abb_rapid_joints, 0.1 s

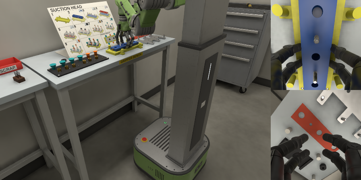R joints 3 -11 73 50 123 145 -18, 512 -221 957, 0 0 -100, -74 68 0, 27, tips 18 -22 146, 18 21 146, -18 21 146, -18 -21 146. L joints -26 -31 59 82 124 143 150, 373 58 889, 0 0 -100, -100 -1 0, 50, tips 18 33 146, 18 -33 146, -18 -33 146, -18 33 146. Torso joints 759. Base. Camera -509 877 1258, 60 -62 -51, -72 -69 -2
T_ROB_R: MoveAbsJ [3.1,-11.0,72.6,49.7,122.5,144.5,-17.8], vmax, fine, tool0;
T_ROB_R: g_MoveTo 26.7;
T_ROB_R: Set_thumb [18.4,-21.7,146.2];
T_ROB_R: Set_index [18.4,21.1,146.5];
T_ROB_R: Set_middle [-18.4,21.1,146.5];
T_ROB_R: Set_ring [-18.4,-21.1,146.4];
T_ROB_L: MoveAbsJ [-25.8,-30.7,58.6,82.5,123.8,142.7,150.2], vmax, fine, tool0;
T_ROB_L: g_MoveTo 49.5;
T_ROB_L: Set_thumb [18.4,32.8,146.3];
T_ROB_L: Set_index [18.4,-32.7,146.2];
T_ROB_L: Set_middle [-18.4,-32.9,146.2];
T_ROB_L: Set_ring [-18.4,32.7,146.2];
Set_torso [759.1];
Set_base [0.0,0.0,0.0];

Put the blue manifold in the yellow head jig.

T_ROB_R: MoveAbsJ [2.3,-8.9,71.2,48.8,122.7,144.2,-16.8], vmax, fine, tool0;
T_ROB_R: g_MoveTo 27.1;
T_ROB_R: Set_thumb [18.4,-21.6,146.3];
T_ROB_R: Set_index [18.4,21.4,146.8];
T_ROB_R: Set_middle [-18.4,21.4,146.8];
T_ROB_R: Set_ring [-18.4,-21.5,146.8];
T_ROB_L: MoveAbsJ [-25.7,-30.5,58.3,82.4,124.0,142.4,150.4], vmax, fine, tool0;
T_ROB_L: g_MoveTo 34.2;
T_ROB_L: Set_thumb [18.4,14.8,141.3];
T_ROB_L: Set_index [18.4,-6.7,138.2];
T_ROB_L: Set_middle [-18.4,-6.9,138.2];
T_ROB_L: Set_ring [-18.4,6.7,138.2];
Set_base [-0.2,0.2,0.0];
